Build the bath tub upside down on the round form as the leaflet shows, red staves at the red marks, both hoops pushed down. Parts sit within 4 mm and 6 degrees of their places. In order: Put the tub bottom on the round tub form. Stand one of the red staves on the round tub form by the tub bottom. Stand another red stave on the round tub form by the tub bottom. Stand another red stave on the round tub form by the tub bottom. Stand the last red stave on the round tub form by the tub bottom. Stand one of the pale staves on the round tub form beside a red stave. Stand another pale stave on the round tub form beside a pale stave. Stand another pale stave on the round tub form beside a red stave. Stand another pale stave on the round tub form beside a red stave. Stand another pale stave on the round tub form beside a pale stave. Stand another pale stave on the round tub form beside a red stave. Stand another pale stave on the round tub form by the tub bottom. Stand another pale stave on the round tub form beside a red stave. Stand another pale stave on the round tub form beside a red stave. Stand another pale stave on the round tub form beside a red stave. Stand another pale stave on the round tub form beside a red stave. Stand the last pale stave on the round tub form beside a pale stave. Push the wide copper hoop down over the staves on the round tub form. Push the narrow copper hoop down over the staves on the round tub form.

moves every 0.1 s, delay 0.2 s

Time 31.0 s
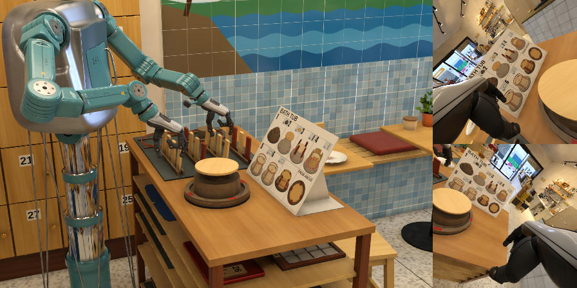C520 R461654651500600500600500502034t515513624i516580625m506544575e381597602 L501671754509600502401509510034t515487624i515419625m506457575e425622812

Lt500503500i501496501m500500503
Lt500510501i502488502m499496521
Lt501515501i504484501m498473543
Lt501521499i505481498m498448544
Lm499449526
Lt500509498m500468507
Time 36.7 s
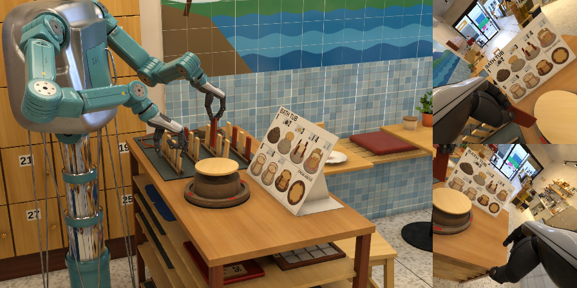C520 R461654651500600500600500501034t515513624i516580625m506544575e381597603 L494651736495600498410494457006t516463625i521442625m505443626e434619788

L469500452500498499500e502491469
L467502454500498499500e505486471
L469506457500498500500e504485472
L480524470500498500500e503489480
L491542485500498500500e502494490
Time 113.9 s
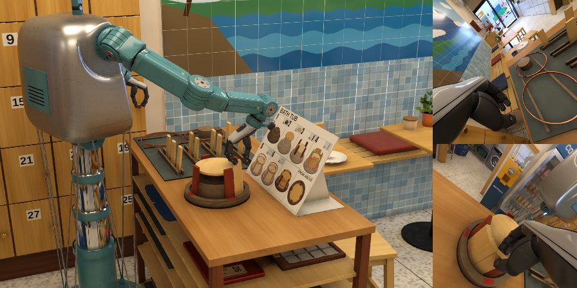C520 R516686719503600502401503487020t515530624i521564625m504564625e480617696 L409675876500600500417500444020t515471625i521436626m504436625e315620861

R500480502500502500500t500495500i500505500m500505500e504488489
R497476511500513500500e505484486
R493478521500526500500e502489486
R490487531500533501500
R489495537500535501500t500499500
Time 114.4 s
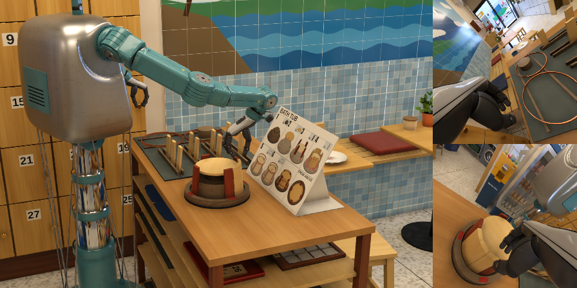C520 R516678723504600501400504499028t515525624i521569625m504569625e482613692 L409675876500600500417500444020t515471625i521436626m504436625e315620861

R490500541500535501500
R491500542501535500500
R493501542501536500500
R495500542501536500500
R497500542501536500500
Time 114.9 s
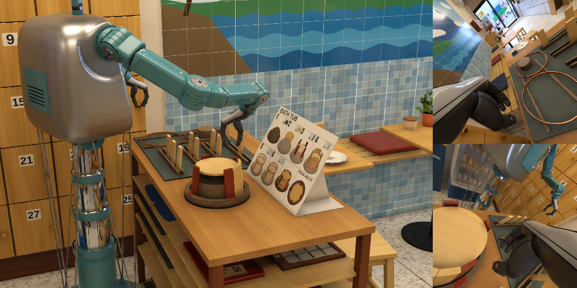C520 R511676743504600498419504559030t515524624i521569626m504569625e479615688 L409675876500600500417500444020t515471625i521436626m504436625e315620861

R499500542501536500500
R501501542501536500500
R503501543501535500500
R505501542500535500500
R506500542500536500500
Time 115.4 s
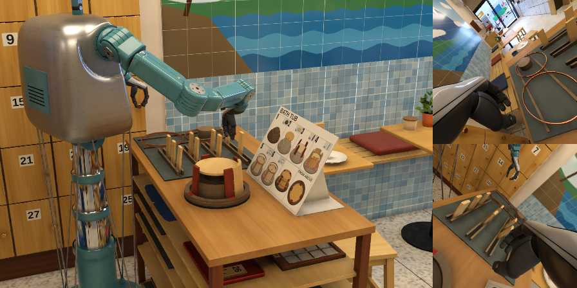C520 R510676764501600496472504596030t515524624i521569626m504569625e476620688 L409675876500600500417500444020t515471625i521436626m504436625e315620861

R508500542501536499500
R510500542501535499500
R512500542501535499500
R513501541500536499500
R514501540500536499500
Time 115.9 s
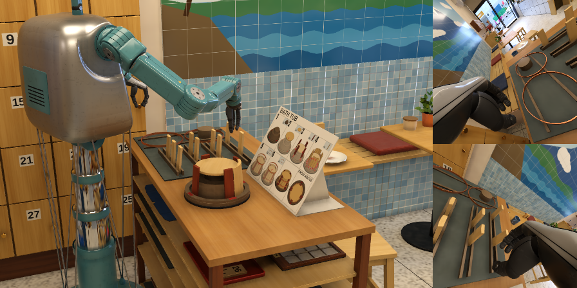C520 R514676786498600496535504594030t515524624i521569626m504569625e475626699 L409675876500600500417500444020t515471625i521436626m504436625e315620861

R515501539500536499500
R515504538500536499500
R513508536500534499500
R509514525499525499500
R504518513499516499500
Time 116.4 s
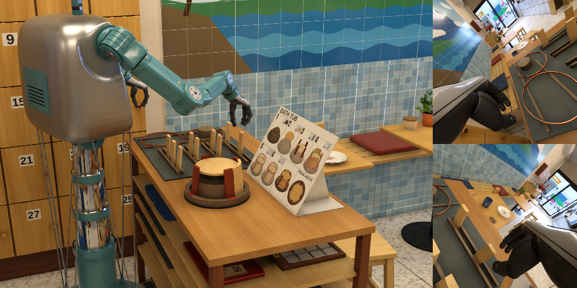C520 R521678807495600499584505553030t515524624i521569626m504569625e471630726 L409675876500600500417500444020t515471625i521436626m504436625e315620861

R502514504500508499500
R501507501
hold
hold
hold
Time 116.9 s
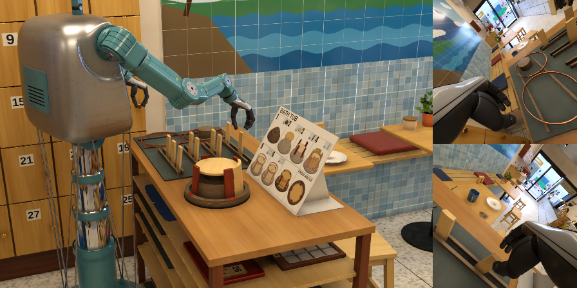C520 R523683812496600499594504535030t515524624i521569626m504569625e467629740 L409675876500600500417500444020t515471625i521436626m504436625e315620861

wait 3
R501505498499501499500t500505500i500495500m500495500
R502511497
R502514498i500494500m500495500
R501512500t500504500i500494500m500495500
R500507501t500504500i500494500m500495500
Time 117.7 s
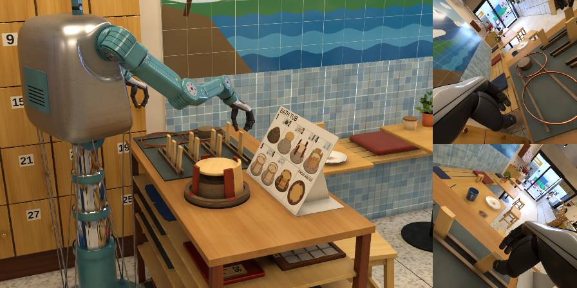C520 R524686812497600498594504534023t515528624i521566626m504566625e466629740 L409675876500600500417500444020t515471625i521436626m504436625e315620861

Ri500494500m500495500
Rt500504500i500494500m500495500
R500500500t500504500i500494500m500495500
Rt500499500i500493500m500494500
Rt500503499i500496498m500499499
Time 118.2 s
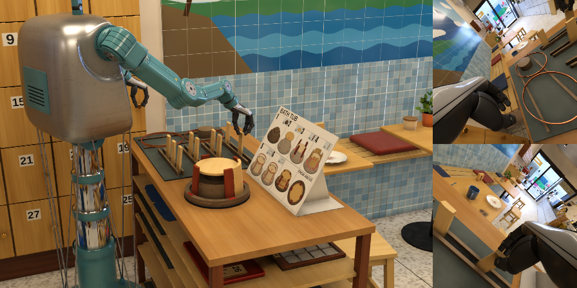C520 R524689812497600498594503534010t515533624i521557626m504558626e466629741 L409675876500600500417500444020t515471625i521436626m504436625e315620861

R500499499t501510497i499494497m500499498
R500491500t501517495i499493496m500498498
R500479500t502517495i499492497
R500465500500498500500t502515495i499490496m501495498
R500454500500497500500
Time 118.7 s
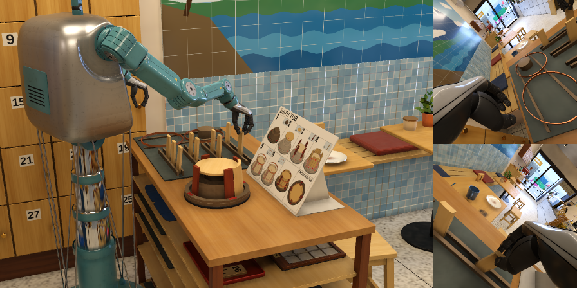C520 R524688811497600498594503534007t515534624i521554626m504556625e466629740 L409675876500600500417500444020t515471625i521436626m504436625e315620861

R500448500500496500500
R500447498500495500500
R498451488500494500500
R496459474499494501500
R493475460499495501500
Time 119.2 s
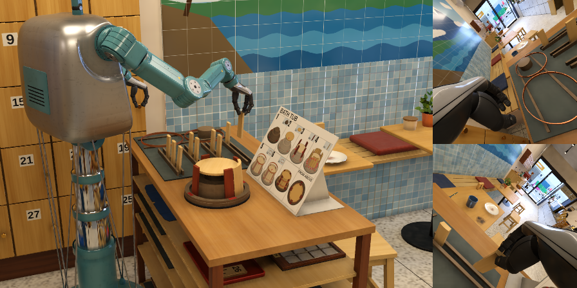C520 R524664811498600499592503540006t515535624i521555626m505556625e471626736 L409675876500600500417500444020t515471625i521436626m504436625e315620861

R492489450500495501500e506507450
R490497446500495501500
R489498446499495501500
R488499446499495501500
R487499446500495501500
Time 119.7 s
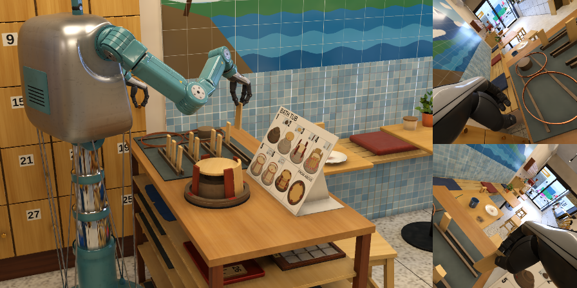C520 R520652790498600499587503549006t515535624i521555626m505556625e475628715 L409675876500600500417500444020t515471625i521436626m504436625e315620861

R485500446500495501500
R483500447499495501500
R482500448499495501500
R481500449500495501500
R479499450500495500500
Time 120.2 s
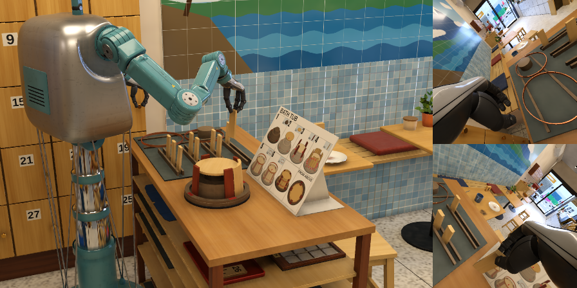C520 R512651762498600498582503557006t515535624i521555626m505556625e470626684 L409675876500600500417500444020t515471625i521436626m504436625e315620861

R477499452500495500500e464485453
R476500453500495501500e455497463
R475501452499495501500e447504470
R474501451499495501500
R474501450499495500500
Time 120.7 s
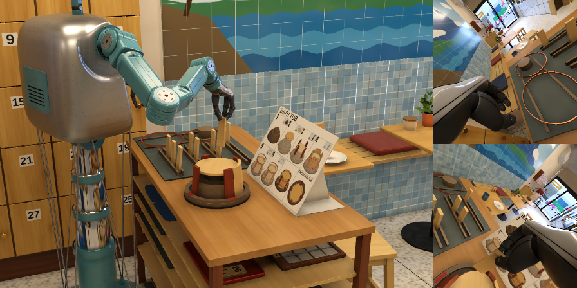C520 R501650736498600498576502565006t515535624i521555626m505556625e452618658 L409675876500600500417500444020t515471625i521436626m504436625e315620861

R473501451499495500500
R473501451499495501500e438502492
R473503452499495501500e439513506
R474508454499495501500e443516514
R483525469500495501500e459512514
